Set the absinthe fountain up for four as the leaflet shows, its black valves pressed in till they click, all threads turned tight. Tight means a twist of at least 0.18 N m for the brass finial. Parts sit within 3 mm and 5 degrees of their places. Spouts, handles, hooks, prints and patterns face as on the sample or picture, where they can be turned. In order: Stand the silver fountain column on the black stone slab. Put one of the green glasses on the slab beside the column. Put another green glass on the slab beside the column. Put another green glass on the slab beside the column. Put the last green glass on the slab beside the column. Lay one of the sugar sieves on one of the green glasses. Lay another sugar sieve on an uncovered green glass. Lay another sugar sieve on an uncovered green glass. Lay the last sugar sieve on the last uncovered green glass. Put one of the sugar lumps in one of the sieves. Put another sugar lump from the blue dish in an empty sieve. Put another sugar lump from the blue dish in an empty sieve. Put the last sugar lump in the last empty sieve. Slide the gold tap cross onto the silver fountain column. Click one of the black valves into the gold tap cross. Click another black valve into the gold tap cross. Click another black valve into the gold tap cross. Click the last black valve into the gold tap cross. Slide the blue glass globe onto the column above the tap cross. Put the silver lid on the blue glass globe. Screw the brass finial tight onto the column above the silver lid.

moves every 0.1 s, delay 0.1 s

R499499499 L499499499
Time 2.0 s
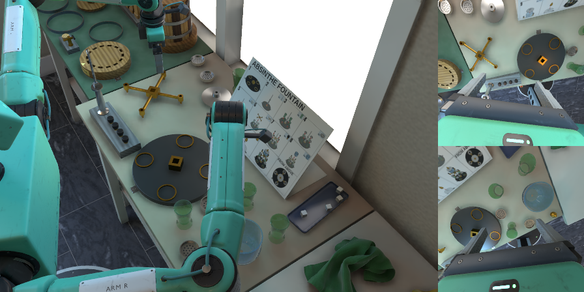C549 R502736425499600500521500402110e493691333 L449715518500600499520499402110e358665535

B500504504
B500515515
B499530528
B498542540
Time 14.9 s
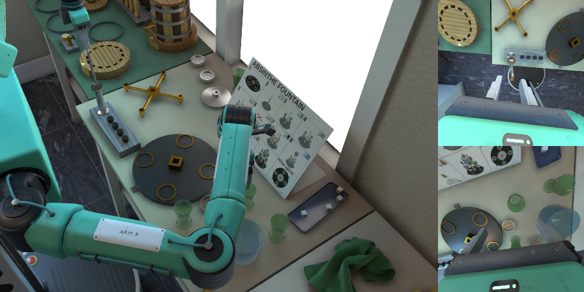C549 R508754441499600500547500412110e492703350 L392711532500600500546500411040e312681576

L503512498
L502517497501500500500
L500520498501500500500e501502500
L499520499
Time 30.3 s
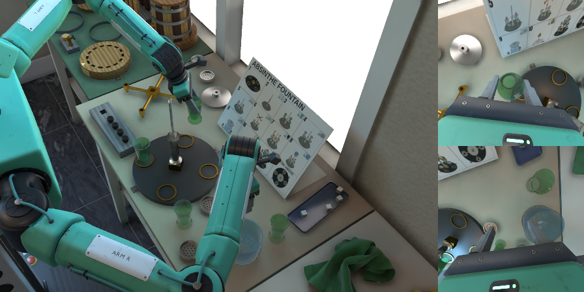C549 R515762422502600502547501412074e487708332 L477762513539592502503501400053e384679566

R546502481498500501500 L483503470500503500500e509496493
R544504483499500501500 L485505475e508499495
R537507486 L489506482e508502496
R524510492 L493509490e507505497
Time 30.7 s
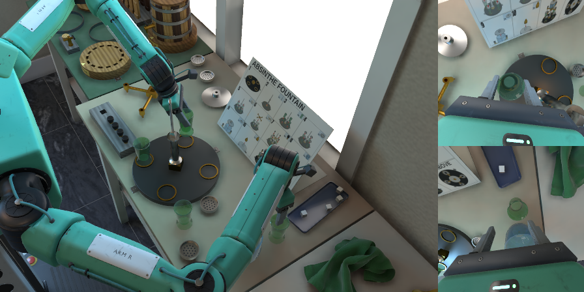C549 R535764414499600500547501412074e487708334 L471764501539592501500501400053e387677563

R511511496 L496509496e504507500
R503506499 L497504499e502504500
Le501501500
hold
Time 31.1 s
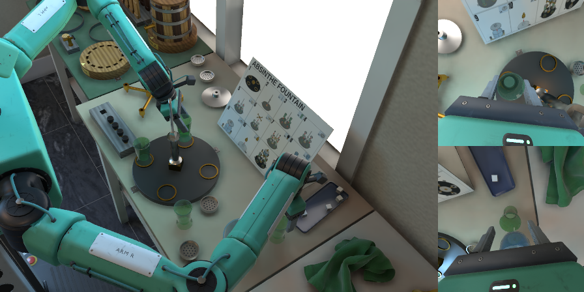C549 R540768412499600500547500412074e488709335 L469767499539592501500501400053e389679562

hold
hold
hold
R498498502 L499500502
L499500503
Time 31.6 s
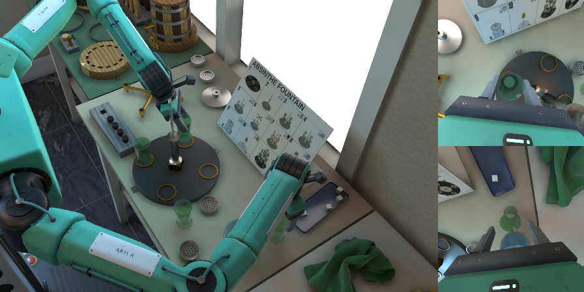C549 R540768412500600500547500412074e488709335 L469767499539592501500501400053e389679562

hold
hold
hold
R499506500500500500506 L499504499
R499514500 L499509499
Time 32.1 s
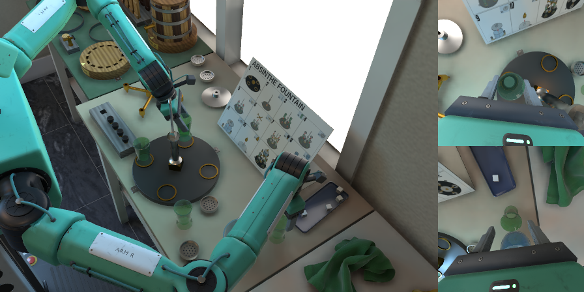C549 R540767413500600500547500412074e488709335 L470767500539592501500501400053e389679563

R499519500 L499510500500500501500
R499520500 L498508501
R499516500 L498507500
R498511500 L498506500
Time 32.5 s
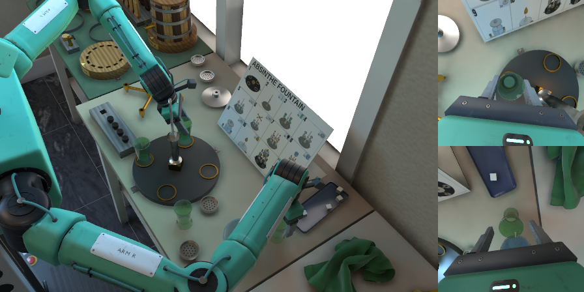C549 R540774413499600500547500412080e488712336 L470771500538592501500501400053e390682563

R498505501 L499503500
hold
R499499500 L499500500
hold
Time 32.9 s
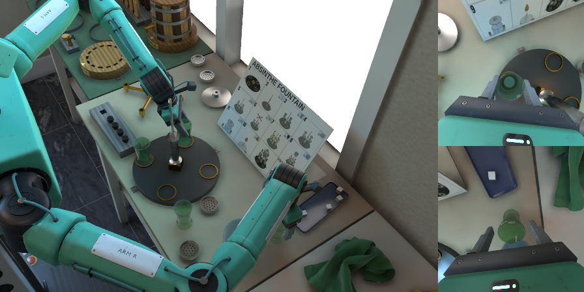C549 R540779413499600500547500412080e488714336 L469773500538592501500501400053e391683563

hold
hold
R499499500500500500470 L499500500500500500521
hold
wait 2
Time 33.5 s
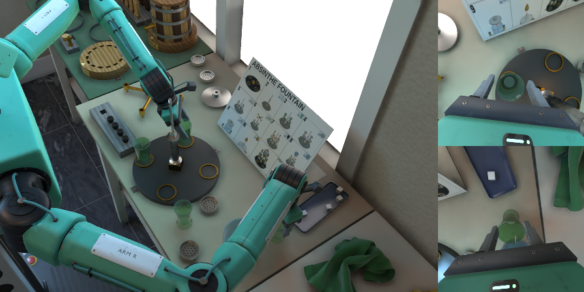C549 R540779413499600500547500412057e488714336 L469773500538592501500501400073e391683563

R498493501 L499495500e500496499
R498484501 L499489500e498491499
R492477508 L498484500
R481475519 L498481500
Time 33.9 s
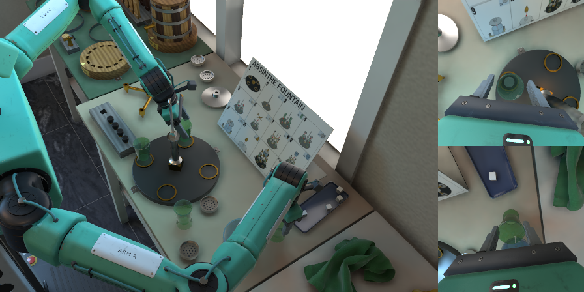C549 R540777413499600500547500412054e488713336 L470772500538592501500501400074e390681562

R473477529 L496479502499498502500
R469480534e507492518 L494478506498494505500
R467483537e507491519 L489480513498492507500
R465486537 L483482520498490508500
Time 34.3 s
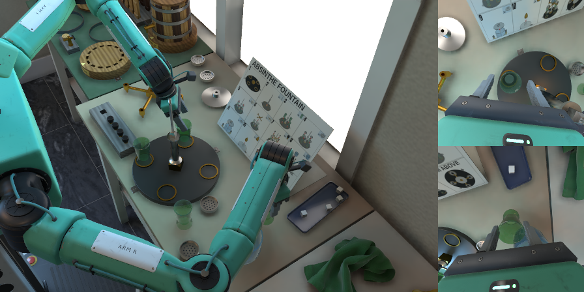C549 R532768422500600500547500412054e490709340 L469764500536593501503500400074e388676563

R465489538 L479485524498489509500e482492508
R465491538 L478487526498489509500e482493508
R465494538 L478490527498489509500e481497509
R465497538 L478490527498490509500e481499509
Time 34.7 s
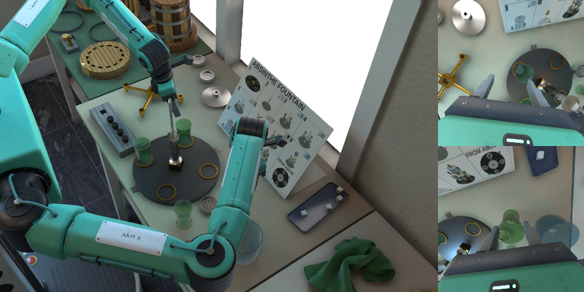C549 R515762440500600500547500412054e492707350 L460756511522598503520498402074e379673566

R465499538 L477490526498490509500e481499508
R465502538 L477490526498489509500e482499507
R467504536 L478492525499490509500
R469506534 L480495523499491508500
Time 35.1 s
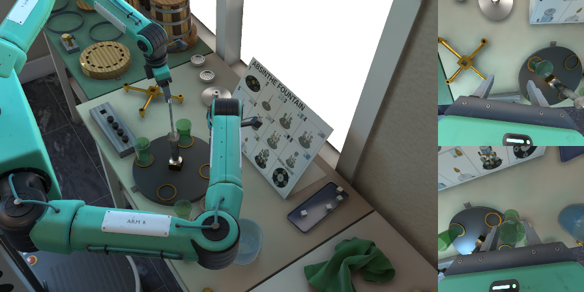C549 R499762457499600500547500412054e495707364 L451752523508600502536499407074e369672570

R476510526 L486501517499494505500
R486513515 L492507509500497502500
R494511505 L497508502
R498505500 L499504498
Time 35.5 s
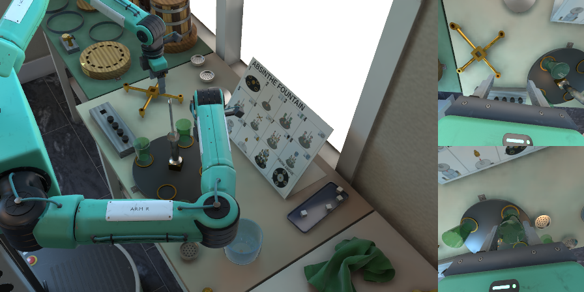C549 R489767469500600500547500412054e495710376 L444753531500600501545501411074e364673572

hold
L499499499
hold
hold
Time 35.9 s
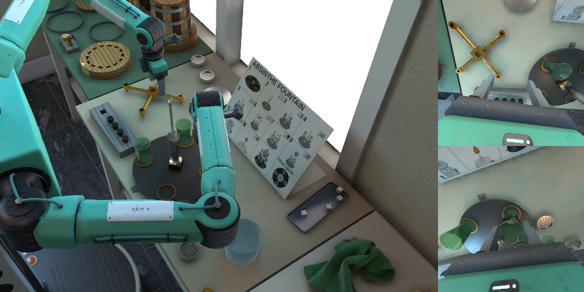C549 R488768469499600500547500412054e495711376 L444754530500600501545501411074e364674573

hold
R500499497 L500499498
hold
L500499498
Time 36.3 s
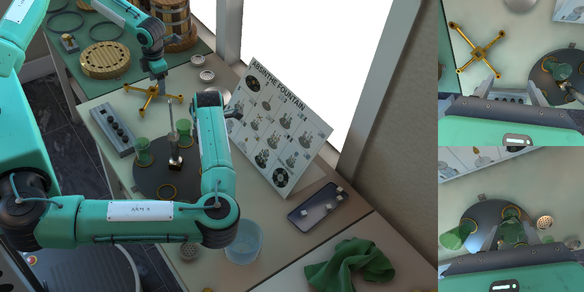C549 R489768469499600500547500412054e495711376 L444754530500600501545501411074e364674573

hold
L499499499
R500500499
R500505500501500500500
R499511500
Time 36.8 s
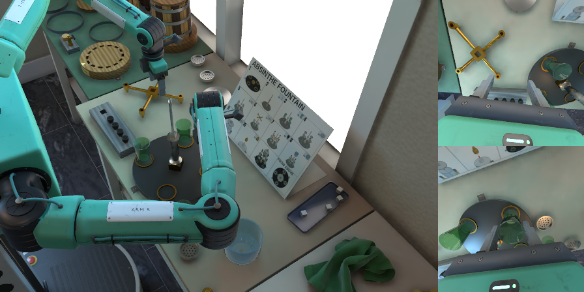C549 R489769469499600500547500412054e495711376 L445754530500600501545501411074e364674573

R499513499
R499511499
R499505499
hold
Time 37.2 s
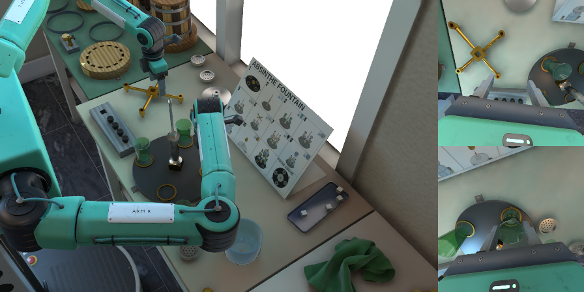C549 R489774469499600501547501412054e495714375 L445754530500600501545501411074e364674573

hold
R499499499500500499520
hold
hold
hold
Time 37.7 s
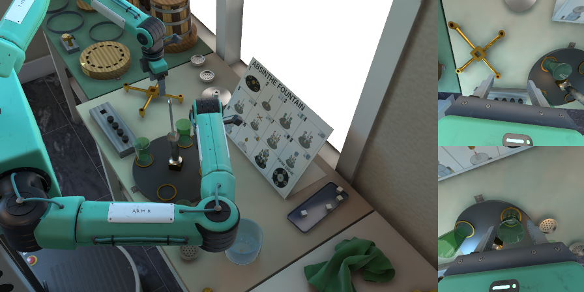C549 R489774469500600501547501412074e495714376 L445754530500600501545501411074e364674573

R500494499
R500486499
R499478498
R497473496
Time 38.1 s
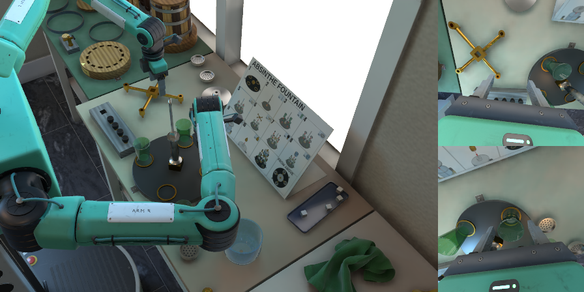C549 R489773469500600501547501412074e495712375 L445754530500600501545501411074e364674573

R493475485
R487484467
R482493453
R480497449
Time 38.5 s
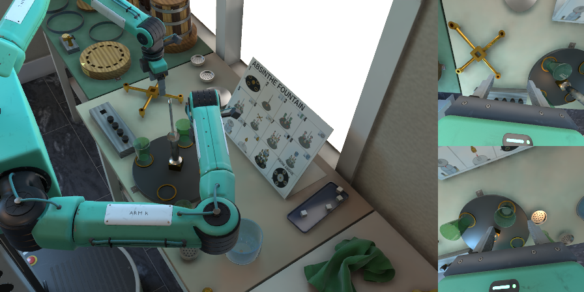C549 R486762462500600501547501412074e495708368 L445754530500600501545501411074e364674573

R480499449
R480501449499500501500
R480504450
R481506452
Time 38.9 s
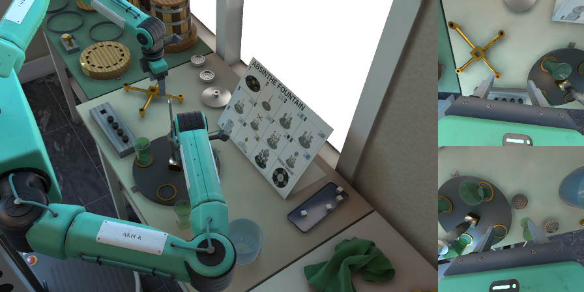C549 R479761442500600501547501412074e492708347 L445754530500600501545501411074e364674573

R485508462
R490512478e492501480
R495512490e497502493 Le503499499
hold
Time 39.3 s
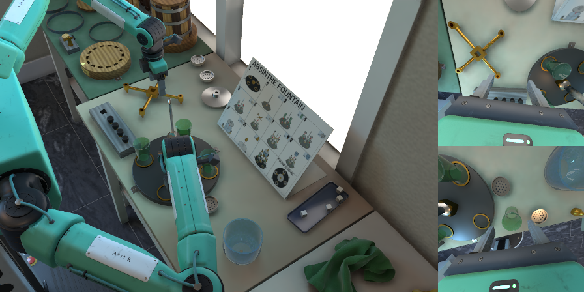C549 R472766423500600501547501412074e486709332 L445754530500600501545501411074e364675572

L499498500500500500500
L498500499
R499499500
hold
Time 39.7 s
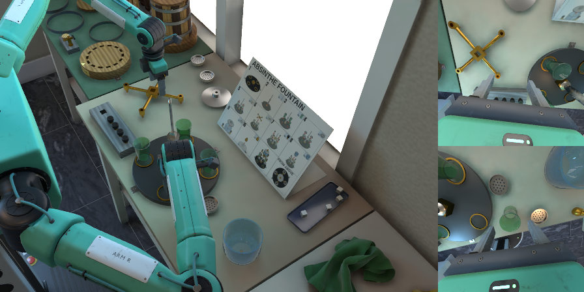C549 R472767423500600500547500412074e486710331 L445754530500600501545501411074e365673572

R499500500
hold
R499500501
hold
R499499500
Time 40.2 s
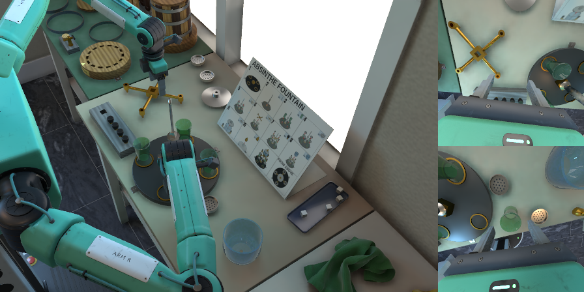C549 R471767423500600500547500412074e486710331 L445754530500600501545501411074e365673572

hold
R499500499500500500506
R499506500
R499514500
R499519500
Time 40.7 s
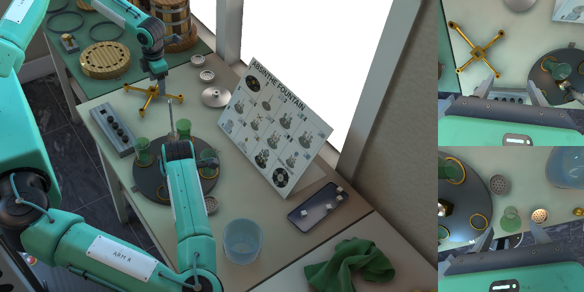C549 R471768423499600500547500412080e486711331 L445754530500600501545501411074e365673572

R499520500
R499516500
R499511500
R499506500
